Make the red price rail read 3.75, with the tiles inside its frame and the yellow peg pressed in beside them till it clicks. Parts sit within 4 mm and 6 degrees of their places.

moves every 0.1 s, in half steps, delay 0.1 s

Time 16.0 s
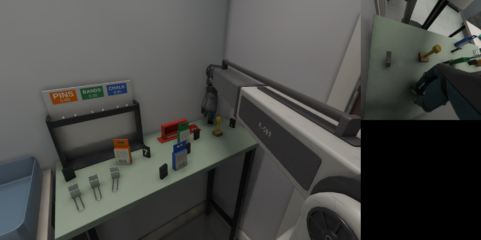C526 R538596460500591541479540411012t515533622i524563623m506557623r491531579l482532570e543540440

Ri500498500
Ri500498500
Ri500498500
Ri500497499
Ri500495499
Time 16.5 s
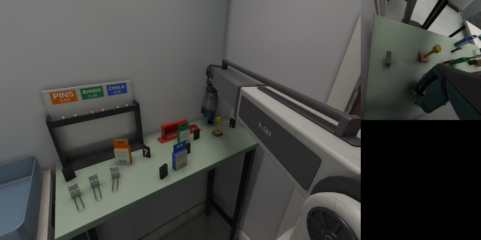C526 R538597460500591541479540411012t515532622i524560622m506559623r491531579l482532570e543540440

Ri500498500
Ri499501500
Ri499498500
Ri500495499
Ri500496499
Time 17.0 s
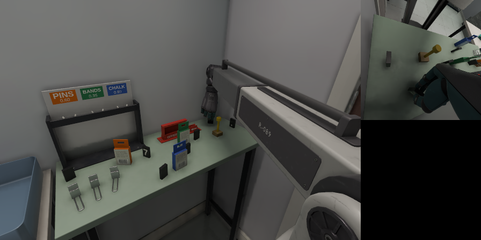C526 R538597460500591541479540411010t515532622i524557622m506559623r491531579l482532570e543540440

Ri500496499
Rt500506499i499499500m500497499r500500499
Rt501512496i499497499m500494497r500499496l501500497
Rt502517494i498495498m500492496l502499496
Rt502514495i498493498r500499496
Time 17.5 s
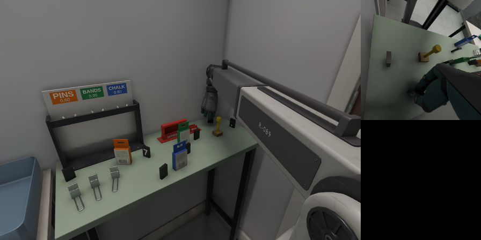C526 R538597460500591541479540411006t515535621i524555621m506557622r491531577l482532568e543540440

Ri498492497m499493497r500499496l502500496
Ri499491497r500499496l501499496
Rr500499496l501499496
Rt501513495r500499496l501499496
Rr500499496
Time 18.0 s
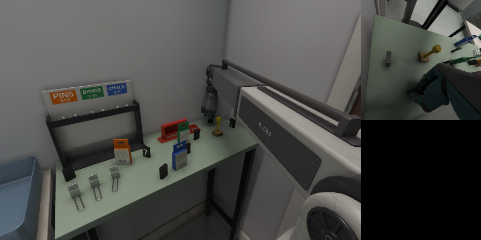C526 R538597460500591541479540411005t515535621i524555621m506557622r492529572l483530562e543540440

Rr500499496l500500498
Rr500499496l500501498
hold
R498490499500502500500r500500496l500501499
R498476499500504500500
R496468498499512502500
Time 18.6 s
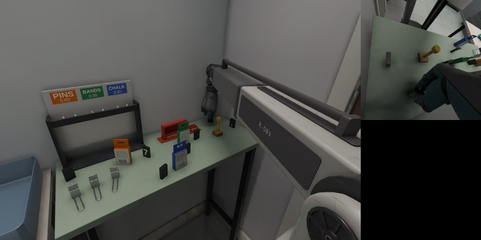C526 R538595460501591541478540411005t515535621i524555621m506557622r492528566l483531557e543540440

R495472497496524503500
R491478495495534504500
R488484493495538504500r500501498l501500500
R485488490497538505500
R483490489498540504500
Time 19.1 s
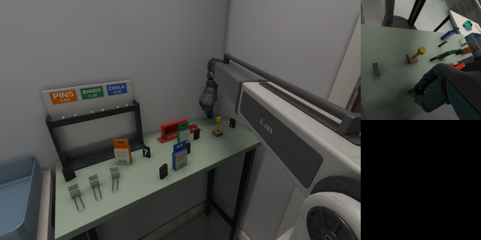C526 R536589458508592537455537419005t515535621i524555621m506557622r492529565l483531557e544534439

R483492489497540505500
R483494489497540505500
R486496488497538505500
R483496489497540505500
R483494489499540506500
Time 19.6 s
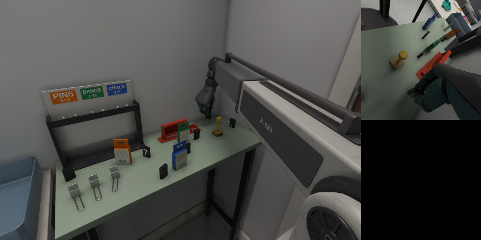C526 R532588455517594531428533439005t515535621i524555621m506557622r492529565l483531556e544533435

R483494489499540506500
R484494487499538506500
R483494489499538506500
R483496489500540504500
R483496489502540505500
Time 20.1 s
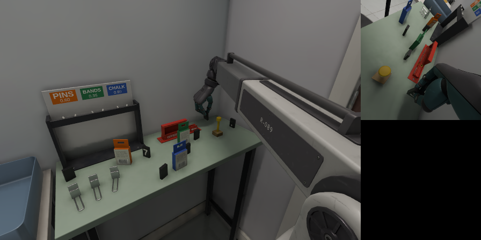C526 R528586451521595522409528468005t515535621i524555621m506557622r492529565l483531556e544532428

R484494487502538505500
R484492487500538504500
R483492489500540504500
R483492489500540504500
R483492489499540506500
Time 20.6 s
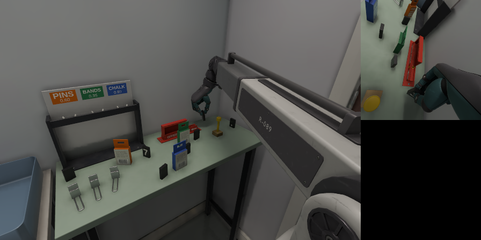C526 R524584448524596514403524503005t515535621i524555621m506557622r492529565l483531556e542532420

R482490491499540506500
R483490493500538504500
R481490492500538504500
R481490492500540504500
R480490494499540506500
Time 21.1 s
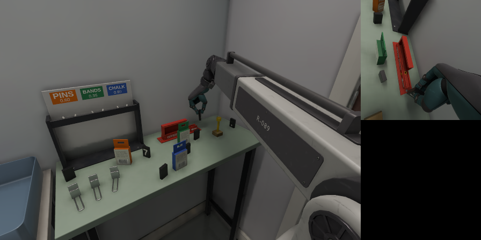C526 R520582445523597505409520536005t515535621i524555621m506557622r492529565l483531556e539530412

R482490495500540504500m500494498r500500498
R482490495500538504500
R482490495502538505500
R482492495502538505500
R482494495502540505500
